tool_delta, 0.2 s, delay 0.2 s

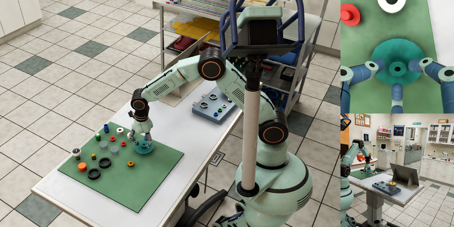R -127 1178 1190, 1 100 0, 98 -1 17, 40, tips 0 -28 147, 24 13 146, -24 14 146. Base. Camera 1225, 0 64 76, 100 0 0

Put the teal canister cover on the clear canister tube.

R500500515500500500499t500500500i500500500m500500500 B500500500
